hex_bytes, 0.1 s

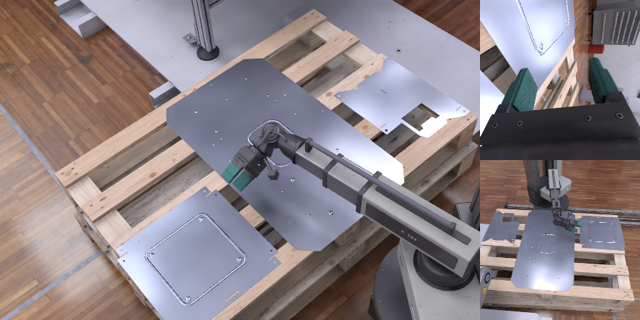R -160 1488 1057, -71 40 -58, -31 -92 -25, 72. Base. Camera 1978, -8 79 60, 100 9 0

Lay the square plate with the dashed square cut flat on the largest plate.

8007888348008008003BE800800800
